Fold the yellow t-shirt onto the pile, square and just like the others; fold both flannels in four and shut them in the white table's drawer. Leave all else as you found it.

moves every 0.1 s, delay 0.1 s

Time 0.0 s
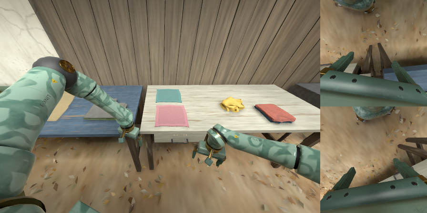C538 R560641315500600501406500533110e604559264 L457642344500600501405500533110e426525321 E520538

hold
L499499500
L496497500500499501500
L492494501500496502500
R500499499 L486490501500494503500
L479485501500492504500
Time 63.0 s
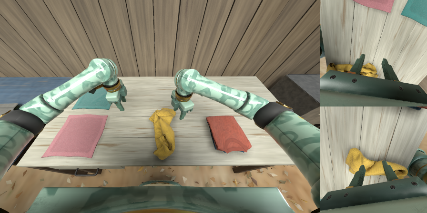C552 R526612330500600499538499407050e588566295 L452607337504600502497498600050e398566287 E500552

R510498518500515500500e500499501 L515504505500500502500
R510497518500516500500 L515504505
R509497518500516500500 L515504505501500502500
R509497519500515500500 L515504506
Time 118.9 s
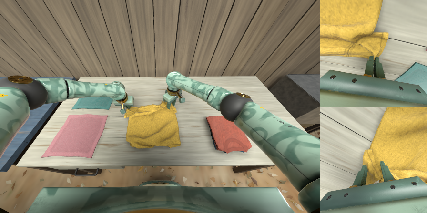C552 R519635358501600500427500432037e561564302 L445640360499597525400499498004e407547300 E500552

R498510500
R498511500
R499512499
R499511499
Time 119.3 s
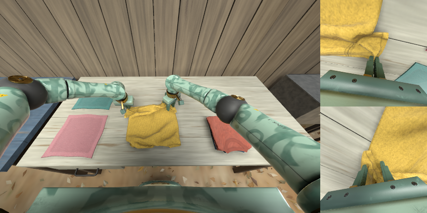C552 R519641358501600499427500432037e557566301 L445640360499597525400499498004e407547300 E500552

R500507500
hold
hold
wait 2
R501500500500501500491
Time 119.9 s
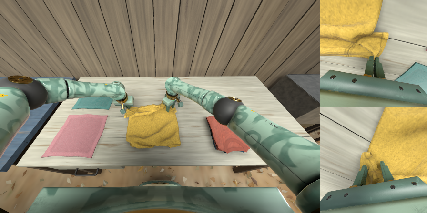C552 R518643358501600500427500432037e556567300 L445640360499597525400499498004e407547300 E500552

R501500500500501500482
R501499501
R502499501500500500490
hold
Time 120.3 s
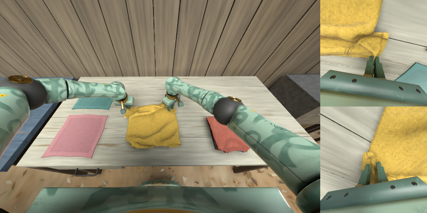C552 R519643358501600500426500433019e556567300 L445640360499597525400499498004e407547300 E500552

R502499500500500500495
R502499501
hold
hold
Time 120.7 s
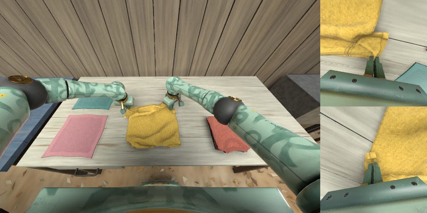C552 R520643359501600499426500433003e556567300 L445640360499597525400499498004e407547300 E500552

R500500500
R501500500501500500490
hold
hold
hold
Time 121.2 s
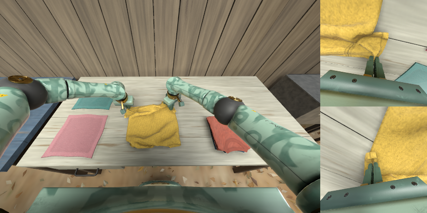C552 R520643359501600500426501432003e556567300 L445640360499597525400499498004e407547300 E500552

R501490500
R503482502502500500500e515491504
R506480503
R508483502502500500500
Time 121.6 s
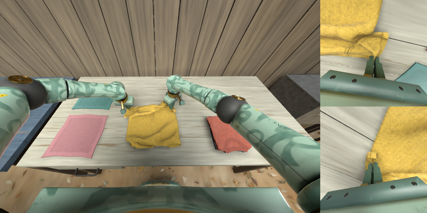C552 R520639359501600502426502433003e560565301 L445640360499597525400499498004e407547299 E500552

R509485501502500500500
R510489501502500500500
R513493502502500500500
R516495502502500500500
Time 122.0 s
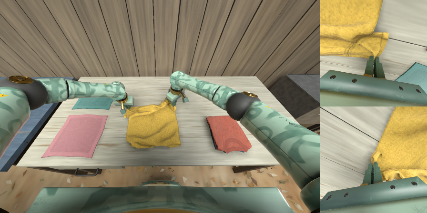C552 R525633360501600505426504433003e568563302 L445640360499597525400499498004e407547300 E500552

R520496502503500500500
R521497501
R514498501501500500500
R505499500
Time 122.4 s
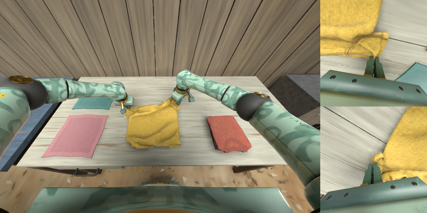C552 R533632361501600508426506433003e576563301 L444640360499597525400499498004e407547300 E500552

hold
hold
hold
hold
hold
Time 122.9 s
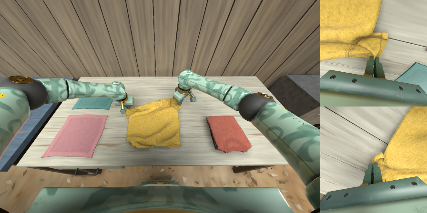C552 R533632361501600508426506433003e576563301 L445640360499597525400499498004e407547300 E500552

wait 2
R501493495503505501500 L501487495499500500500
R501486489504510501500 L501476489498500500500
R502482485504511502500 L501470486498500500500
R502482484503511502500 L501470485498500500500
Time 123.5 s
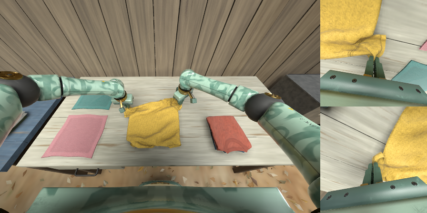C552 R534627358500599513419508442003e583561299 L445632357499597523400499498004e403541299 E500552

R502481484503510501500 L501470485497500500500
R502480484502509501500 L501471484497500500500
R502479483501508501500 L501470483497500500500
R502478481500508501500 L501470482496500500500e492477495
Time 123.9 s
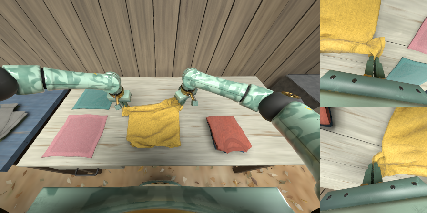C552 R535620352500599517413509452003e589559298 L446621351499598520400500498004e399535297 E500552

R502476481500507501500 L501470481496500500500
R502475480499506501500 L501469480497500500500
R502473478498506501500 L501467479497500500500
R502470477497506501500 L500467478496500500500
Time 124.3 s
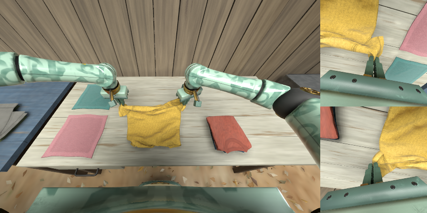C552 R535610344500598517408507461003e595554297 L446608343500599516400500499004e395525294 E500552

R502468476496505500500 L501467476496500500500
R502468476496504500500 L501467475496500501500
R502468475496504500500 L501467475497500501500
R501467474495504500500 L501467474497500500500
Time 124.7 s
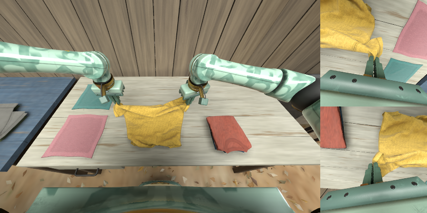C552 R536596334500599513406505468003e600545296 L447594333499599511400499499004e391517289 E500552

R501469474495504500500 L500468474496500500500
R501470474495503500500 L500469474496499500500
R501472473495502500500 L501472473496500500500
R501473473495501500500 L500473473496500500500
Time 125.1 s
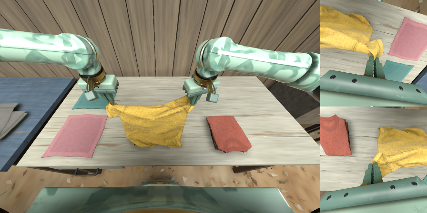C552 R536583323501600507404503472003e603534295 L447581322500600507400500498004e388508283 E500552

R501476473495501500500 L500475473496500500500
R500478473495500501500 L500476473496500499500
R500479472496500502500 L501477473495500498500
R500479472496500503500 L501477472495500498500
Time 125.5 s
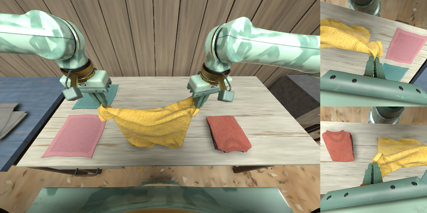C552 R536572310499600501404499473003e607523292 L448569309502600501400502499004e384501275 E500552

R499480471495500503500 L501478471496500497500
R499481471495500504500 L501480470496499496500
R499482470496500505500 L501481470496499495500
R499483470496500505500 L502481470495500495500
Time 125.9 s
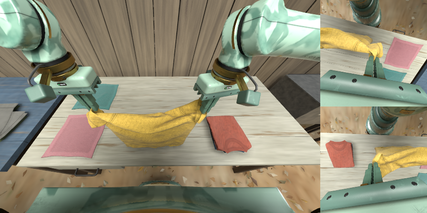C552 R536565297493600495404492473003e611518288 L448560296507600496400507498004e380499267 E500552

R499485469495501505500 L502482470495500495500
R499486471495501505500 L502484471495499495500
R499491482 L501491481
hold
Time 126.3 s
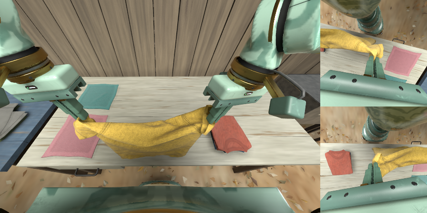C552 R536559287487599491404485474003e613515285 L449554286513599491401513497004e376499261 E500552

R499500500499500501500 L500499500499500499500
hold
hold
hold
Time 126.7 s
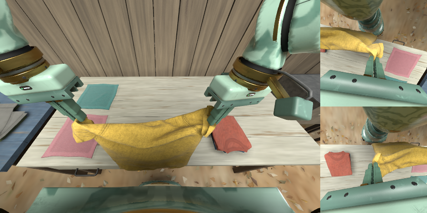C552 R536559286487599490405484474003e614515284 L449554285514598490401514497004e375499260 E500552

hold
hold
hold
hold
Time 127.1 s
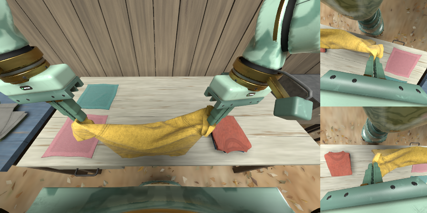C552 R536559286486599490405484474003e614515284 L449554285514598490401514497004e375499260 E500552

hold
hold
hold
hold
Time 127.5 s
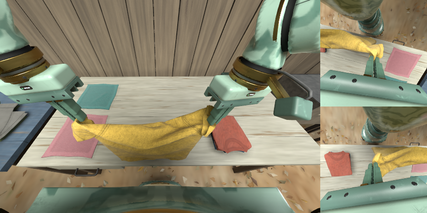C552 R536559286486599490405484474003e614515284 L449554285514598490401514497004e375499260 E500552

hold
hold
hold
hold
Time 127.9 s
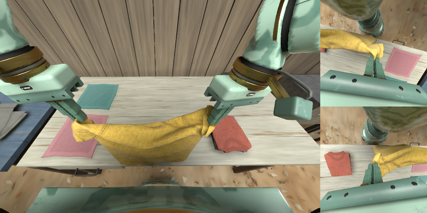C552 R536559286486599490405484474003e614515284 L449554285514598490401514497004e375499260 E500552

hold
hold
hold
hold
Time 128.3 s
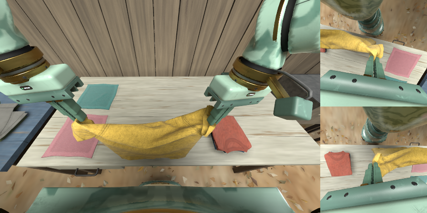C552 R536559286486599490405484474003e614515284 L449554285514598490401514497004e375499260 E500552

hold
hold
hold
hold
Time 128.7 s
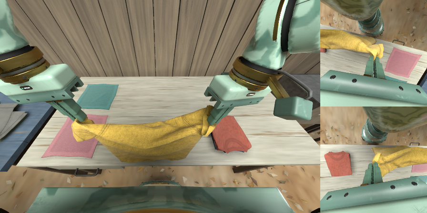C552 R536559286486599490405484474003e614515284 L449554285514598490401514497004e375499260 E500552

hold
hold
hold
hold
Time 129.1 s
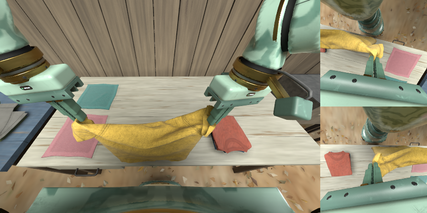C552 R536559286486599490405484474003e614515284 L449554285514598490401514497004e375499260 E500552

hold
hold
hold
R500509511502500500500 L500509511503500501500
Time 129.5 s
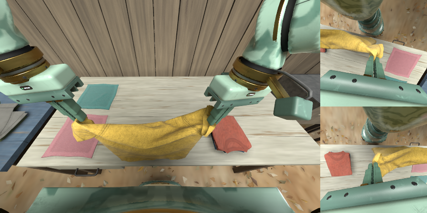C552 R536559286486599490405484474003e614515284 L449554285514598490401514497004e375499260 E500552

R500518523505500499500 L501518523505501501500
R500523529506500499500e496520508 L501523529506501501500
R500523530507500499500e497521508 L500523530507500501500e506505514
R500522529507500499500 L500522528507500502500e506505515
